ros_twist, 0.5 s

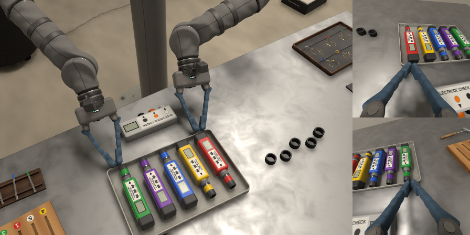R 788 -127 825, 72 27 -64, 35 -94 0, 0. L 701 108 825, 76 8 -64, 10 -100 0, 0. Camera 1248 -18 1566, -62 7 -78, 11 99 0

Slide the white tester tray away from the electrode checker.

right_twist: {linear: {x: 0.085, y: 0.044, z: -0.001}, angular: {x: 0.00, y: 0.00, z: -0.01}}
right_gripper: {position: 0.000}
left_twist: {linear: {x: 0.088, y: 0.044, z: 0.000}, angular: {x: 0.00, y: 0.00, z: -0.02}}
left_gripper: {position: 0.000}
